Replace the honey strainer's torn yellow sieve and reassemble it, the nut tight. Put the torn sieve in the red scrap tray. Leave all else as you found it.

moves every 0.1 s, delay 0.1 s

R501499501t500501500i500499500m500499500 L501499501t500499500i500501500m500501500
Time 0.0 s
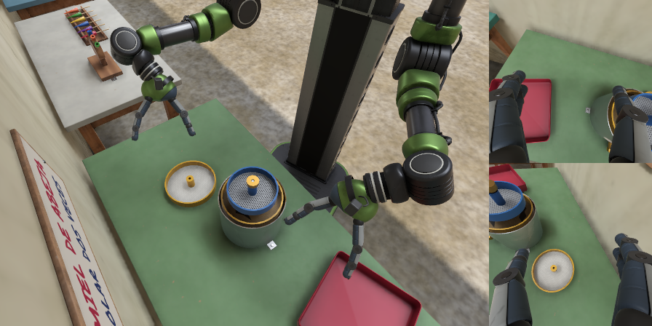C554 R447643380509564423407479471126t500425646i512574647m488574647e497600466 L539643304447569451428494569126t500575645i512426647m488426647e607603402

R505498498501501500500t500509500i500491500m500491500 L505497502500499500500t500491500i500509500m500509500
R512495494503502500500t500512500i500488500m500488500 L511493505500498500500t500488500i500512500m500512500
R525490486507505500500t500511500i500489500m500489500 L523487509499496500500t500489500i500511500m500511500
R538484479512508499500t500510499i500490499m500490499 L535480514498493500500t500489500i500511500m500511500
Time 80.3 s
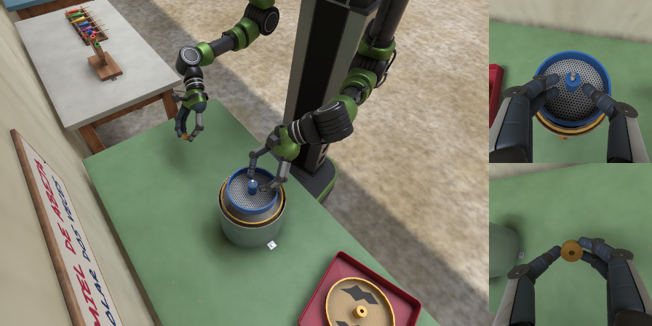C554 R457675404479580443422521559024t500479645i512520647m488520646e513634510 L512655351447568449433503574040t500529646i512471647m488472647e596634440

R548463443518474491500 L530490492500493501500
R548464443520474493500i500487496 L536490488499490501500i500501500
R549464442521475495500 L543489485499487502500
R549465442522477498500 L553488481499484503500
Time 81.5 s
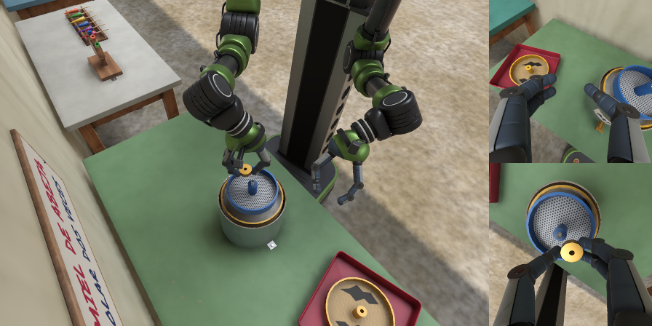C554 R504647350501600499401501511023t500479645i512520647m488520646e499605438 L552647336465564432411499545042t500530646i512471647m488471647e593632450

R508499493
Rt500511496i500489496m500492497
R500499500t500509497i500490497m500493498
L500499501
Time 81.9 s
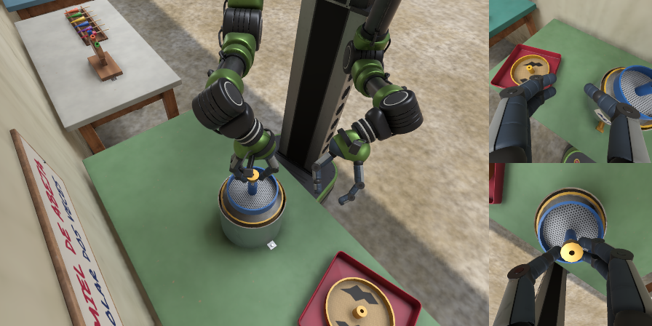C554 R506647348500600500401500511024t500479645i512520647m488520646e500602435 L552647336465564432411500545042t500530646i512471647m488471647e593632450

hold
Ri500491497
hold
hold
hold
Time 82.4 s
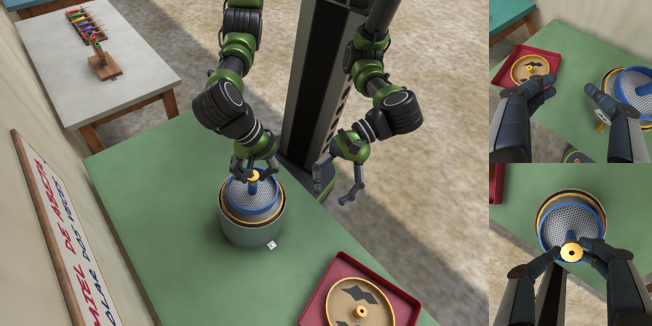C554 R506647348500600500401500511024t500479645i512520647m488520646e500602435 L552647336465564432411500545042t500530646i512471647m488471647e593632450

R499499503 L499498503
hold
R499499503
hold
hold
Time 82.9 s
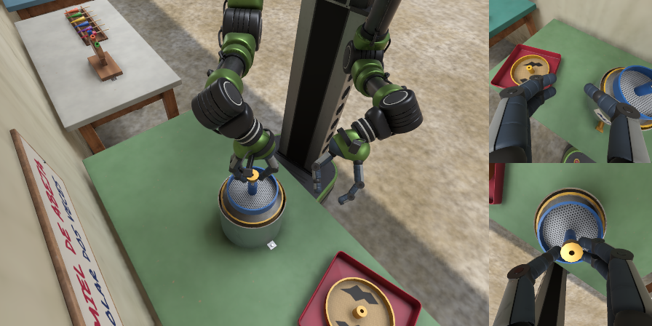C554 R506647348500600500401500511024t500479645i512520647m488520646e500602436 L552646336465564432411500545042t500530646i512471647m488471647e593632450

hold
R501501502
R502504501501500500500
R503507501
R502507501
